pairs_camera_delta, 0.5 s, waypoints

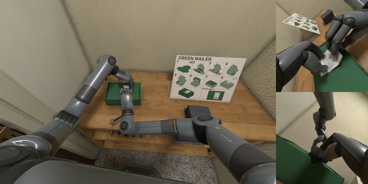R -82 7 662, -5 -39 92, -3 -92 -39, 0, tips 17 40 124, 24 56 124, 6 55 125, -13 48 119. L -80 -33 713, 1 64 77, -100 2 0, 29, tips 17 -24 123, 26 -69 124, 6 -70 124, -15 -70 121. Base. Head 8 50. Camera 616, 0 -64 -77

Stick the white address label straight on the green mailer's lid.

R: position x=+0 y=-13 z=-12 rotation rx=+0.0 ry=-0.2 rz=-0.3 grip=+21 thumb thumb_x=-1 thumb_y=-13 thumb_z=-3 index index_x=+1 index_y=+10 index_z=+0 middle middle_x=+0 middle_y=+10 middle_z=+0 ring ring_x=-1 ring_y=+14 ring_z=+2 | L: position x=-2 y=+13 z=+10 rotation rx=-0.7 ry=-0.3 rz=+0.7 grip=+3 thumb thumb_x=+0 thumb_y=+1 thumb_z=+0 index index_x=+0 index_y=-4 index_z=+1 middle middle_x=+0 middle_y=+0 middle_z=+0 ring ring_x=-1 ring_y=-1 ring_z=+0 | base forward=+0 left=+0 turn_left=+0.0 | head pan=+0.2 tilt=+0.0
